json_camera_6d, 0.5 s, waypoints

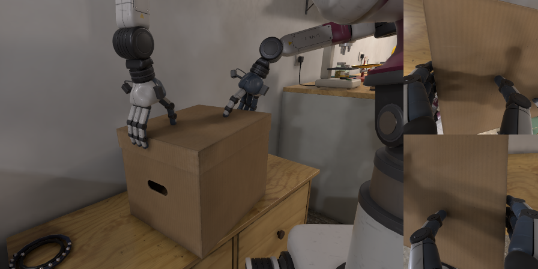R 114 -71 814, -46 84 27, 54 3 84, 110, tips 0 -58 147, 23 69 145, 0 70 145, -23 71 145. L -123 -17 670, 16 84 52, 61 -49 62, 109, tips 0 56 147, 23 -70 145, 0 -70 145, -23 -70 145. Camera 492, -3 -95 -31
{"right": {"position": [0.114, -0.071, 0.814], "rotation": [-0.706, -0.535, 0.464, 0.536, 0.025, 0.844], "gripper": 0.110, "thumb": [0.000, -0.058, 0.147], "index": [0.023, 0.069, 0.145], "middle": [0.000, 0.070, 0.145], "ring": [-0.023, 0.071, 0.145]}, "left": {"position": [-0.123, -0.017, 0.670], "rotation": [-0.773, -0.222, 0.595, 0.615, -0.493, 0.616], "gripper": 0.109, "thumb": [0.000, 0.056, 0.147], "index": [0.023, -0.070, 0.145], "middle": [0.000, -0.070, 0.145], "ring": [-0.023, -0.070, 0.145]}}

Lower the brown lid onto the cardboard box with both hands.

{"right": {"position": [0.106, -0.068, 0.804], "rotation": [-0.719, -0.528, 0.451, 0.525, 0.012, 0.851], "gripper": 0.096, "thumb": [0.000, -0.054, 0.148], "index": [0.023, 0.058, 0.148], "middle": [0.000, 0.058, 0.148], "ring": [-0.023, 0.059, 0.148]}, "left": {"position": [-0.119, -0.020, 0.675], "rotation": [-0.773, -0.221, 0.595, 0.613, -0.505, 0.608], "gripper": 0.092, "thumb": [0.000, 0.052, 0.148], "index": [0.023, -0.056, 0.148], "middle": [0.000, -0.056, 0.148], "ring": [-0.023, -0.057, 0.148]}}
